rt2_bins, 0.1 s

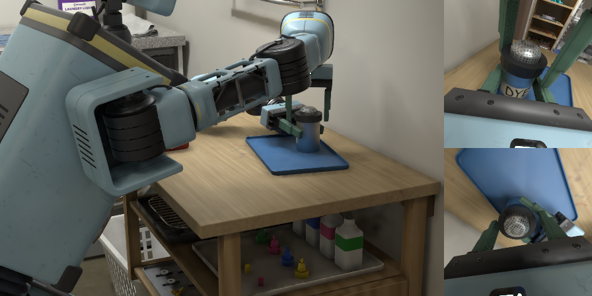R 631 0 90, -1 1 -100, -78 63 1, 77. L 632 -3 52, 7 -98 -20, -100 -7 1, 55. Base. Camera -386 -1380 543, 47 83 -30, 87 -50 -2

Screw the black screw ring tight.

0 128 128 128 129 128 168 77 128 128 128 128 128 128 151 128 128 128
